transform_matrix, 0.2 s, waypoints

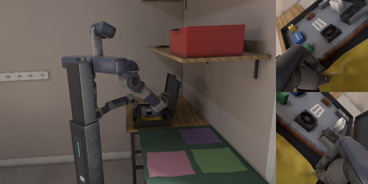R 642 -28 46, 0 0 -100, 66 75 0, 0, tips 10 33 124, 18 44 123, 6 45 66, -10 42 59, -21 41 53. L 511 101 46, 9 -14 -99, -85 -53 0, 0, tips 15 -37 126, 17 -51 125, 6 -44 66, -10 -42 58, -21 -41 53. Base. Camera -797 -1079 721, 72 65 -25, 67 -74 -4
right matrix: -0.748 0.663 -0.004 0.642 0.663 0.748 0.003 -0.028 0.005 0.000 -1.000 0.046; gripper: 0.000; thumb: 0.010 0.033 0.124; index: 0.018 0.044 0.123; middle: 0.006 0.045 0.066; ring: -0.010 0.042 0.059; little: -0.021 0.041 0.053
left matrix: 0.523 -0.848 0.089 0.511 -0.835 -0.530 -0.145 0.101 0.170 0.002 -0.985 0.046; gripper: 0.000; thumb: 0.015 -0.037 0.126; index: 0.017 -0.051 0.125; middle: 0.006 -0.044 0.066; ring: -0.010 -0.042 0.058; little: -0.021 -0.041 0.053
base: 0.000 0.000 0.000

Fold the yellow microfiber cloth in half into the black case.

right matrix: -0.748 0.663 -0.001 0.647 0.663 0.748 0.004 -0.024 0.003 0.002 -1.000 0.039; thumb: 0.015 0.042 0.122; index: 0.018 0.041 0.122; middle: 0.006 0.045 0.065
left matrix: 0.523 -0.848 0.091 0.516 -0.835 -0.530 -0.144 0.106 0.170 -0.001 -0.985 0.039; thumb: 0.015 -0.049 0.122; index: 0.018 -0.042 0.123
